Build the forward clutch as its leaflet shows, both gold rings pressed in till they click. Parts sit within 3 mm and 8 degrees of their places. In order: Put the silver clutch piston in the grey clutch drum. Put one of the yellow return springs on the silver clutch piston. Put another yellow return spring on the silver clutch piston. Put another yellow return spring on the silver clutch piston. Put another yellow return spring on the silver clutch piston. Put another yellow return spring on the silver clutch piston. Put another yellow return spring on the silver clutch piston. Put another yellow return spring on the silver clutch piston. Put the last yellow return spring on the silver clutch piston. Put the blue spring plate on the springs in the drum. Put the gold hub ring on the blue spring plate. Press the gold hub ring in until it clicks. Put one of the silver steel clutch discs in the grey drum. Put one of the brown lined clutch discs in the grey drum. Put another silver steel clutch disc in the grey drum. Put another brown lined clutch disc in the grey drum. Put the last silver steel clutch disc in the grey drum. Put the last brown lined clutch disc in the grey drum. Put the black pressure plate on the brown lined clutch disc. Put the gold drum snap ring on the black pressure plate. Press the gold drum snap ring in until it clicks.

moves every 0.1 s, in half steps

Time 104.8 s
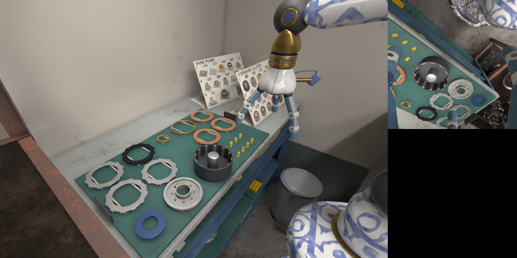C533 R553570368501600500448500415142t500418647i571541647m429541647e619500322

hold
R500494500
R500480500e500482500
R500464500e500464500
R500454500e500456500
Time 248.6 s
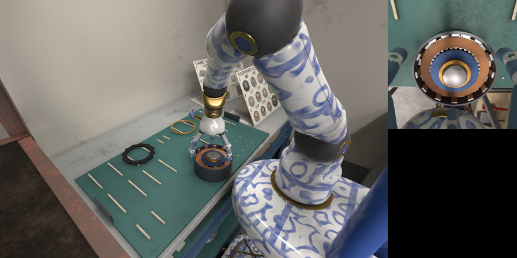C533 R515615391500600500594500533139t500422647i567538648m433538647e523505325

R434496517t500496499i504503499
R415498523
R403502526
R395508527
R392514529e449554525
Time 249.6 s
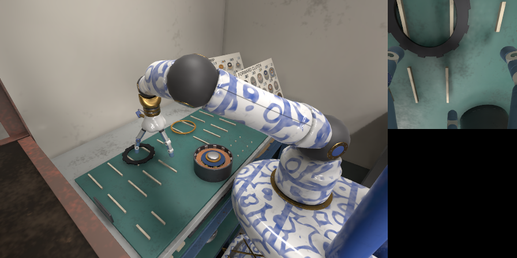C533 R461621406501600501594499533142t500419646i570540647m431540647e499531337

R403522526500502504500e472558551
R413518523e476556556
R438512517
R460508512
R481502506500500502500
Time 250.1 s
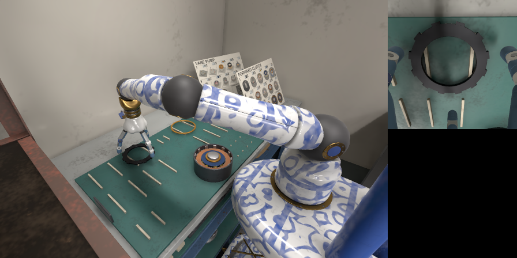C533 R443625411501600500595499532142t500419646i570540647m431540647e494544350

hold
hold
hold
R496508502
R492518501
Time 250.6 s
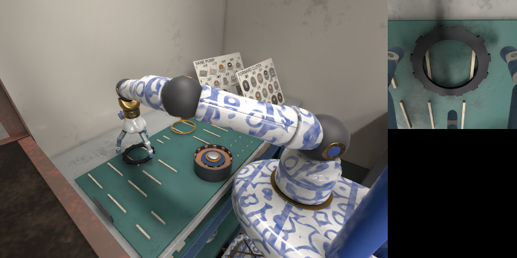C533 R442626411500600500595500532142t500419646i570540647m431540647e494545351

R492528501500498500500
R496534502
R498530500
R500522500
R500512500
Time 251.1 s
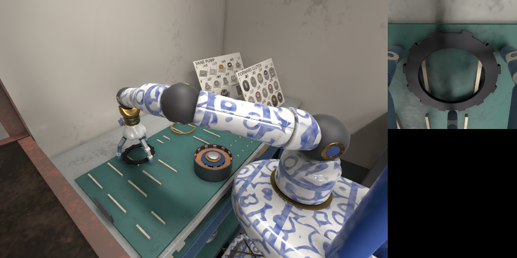C533 R441634411500600500594500533142t500419646i570540647m431540647e493549352

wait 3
Rt500506500i496498500m503498500
hold
Rt500505500i496498500m503498500
Rt500503500i496498500m503498499
Ri496498500
Rt500502500i496498500m503498500
Rt500498500i496498500m504498500
Rt500499500i499500500m501499500
Rt500504501i495497501m506497501
Rt500509502i490494503m511494503
Rt500510502i487492503m514492503
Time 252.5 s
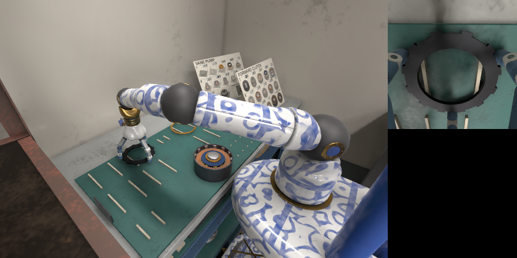C533 R441634411500600500594500533128t500427647i561535647m438536647e493550352

hold
R500494500m512493502
R500482500
R506468499i488494502
R517458496
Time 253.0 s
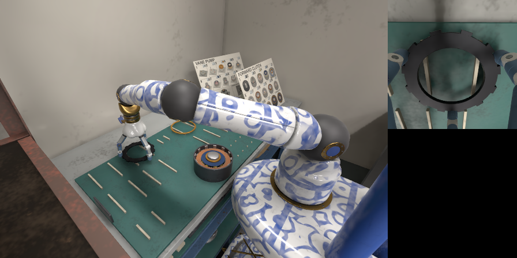C533 R442629411500600500594500533127t500427647i561535647m439536647e493547352

R529460493
R541468490e510464465
R560474484
R579478478
R593476476
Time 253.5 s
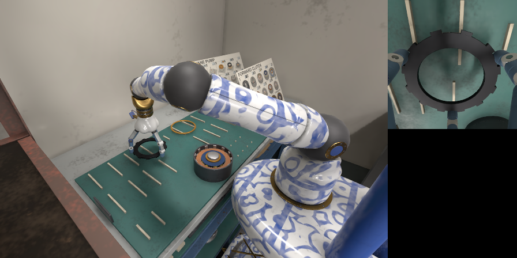C533 R458622407499600500594501533127t500427647i561535647m439536647e497535342

R595474476
R597474474e535446456
R599474475500500498500e537450458
R599474475
R599478477
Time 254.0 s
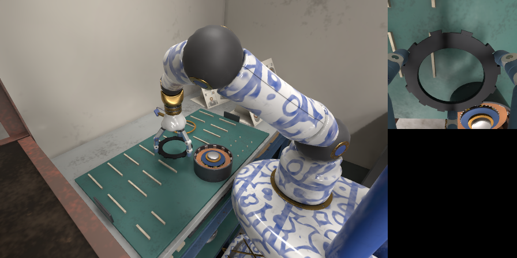C533 R485616399499600500594501533127t500427647i561535647m439536647e507519331

R601482475
R601488475500500498500e545458477
R599492475
R593496476
R579498480
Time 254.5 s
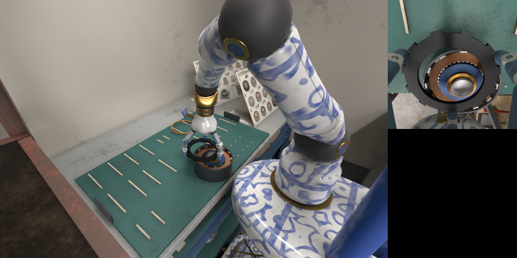C533 R511614392499600500594501533127t500427647i560535647m439536647e520507326

R558498486
R539504492
R523512496
R510512499
hold
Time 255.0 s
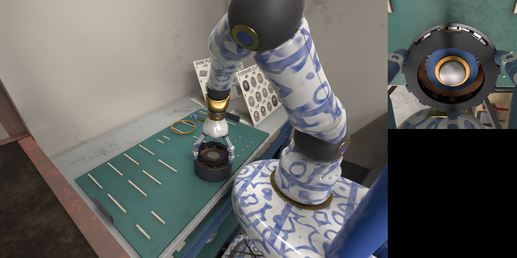C533 R519617390499600500594501533127t500427647i560535647m439536647e524504326

Rt500510502i489493502m511492502
hold
hold
R500504502502498500500t500505501i494496501m506496501
R500508504502496500500t500500499i499500500m500501500
R500506502t500499500i501501500m499501500
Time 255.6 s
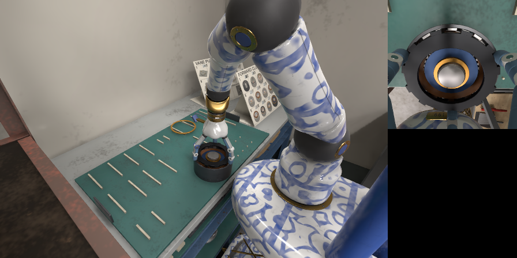C533 R518618391500600501594500535129t500426646i561536647m438536647e523504327

R500498502t500499500i502501500m499501500
R500488504t500496500i505503500m496502500
R497480510t500496500i505503500m496502500
R489482523m496502500
R484488540500504500500i502501499
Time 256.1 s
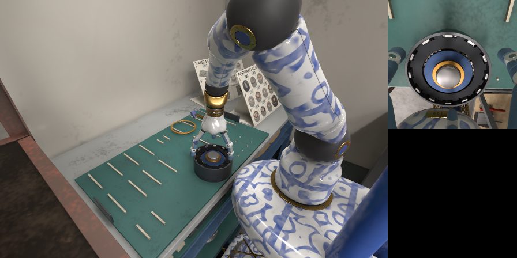C533 R517615394499600501594500535139t500422647i567539647m433539647e523504328

R473494563498508500500e457526540
R465498581500510500500
R460504594500510500500
R457506602500510500500
R457512604500512500500
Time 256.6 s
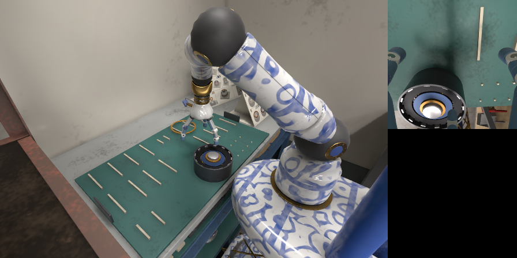C533 R507615419501600500597499526140t500422647i567539646m432539647e511514344

R455516602502512502500
R455520604502510502500e469560581
R457522604502510502500e475564584
R457524602502512502500e485564585
R455522602502512504500e495564586
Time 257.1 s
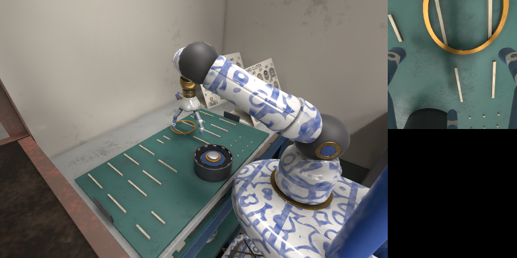C533 R495621447501600500599499515140t500422647i567539646m432539647e503531368

R458522594502510504500
R463520584502508502500
R473512561502506502500
R484506538502504502500
R492502517
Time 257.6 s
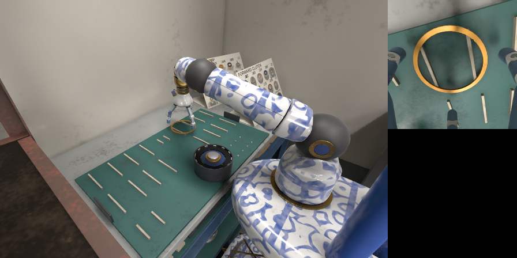C533 R488625464501600499600499509140t500422647i567539646m432539647e505544386

hold
hold
hold
R496508500
R494518499
